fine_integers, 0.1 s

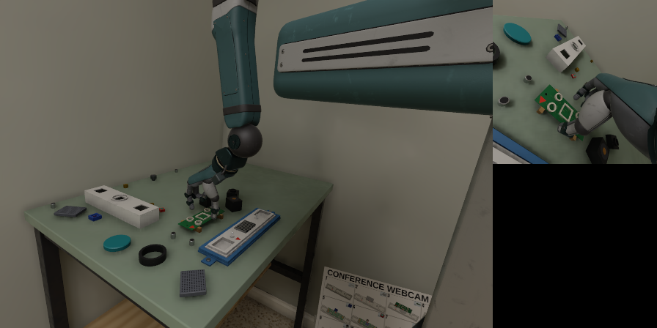R 446 133 835, 6 -8 -99, 90 43 2, 39, tips 16 9 124, 15 84 125, 6 44 75. Base. Camera -107 387 1133, 79 -55 -26, -55 -83 8
44569,13254,83526,16311,25684,-576,3947,1551,945,12443,1515,8420,12537,610,4363,7469,0,0,0

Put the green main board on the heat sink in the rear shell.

44637,13135,82216,16363,25630,-597,3916,1547,967,12445,1513,8375,12524,611,4365,7482,1,0,-4
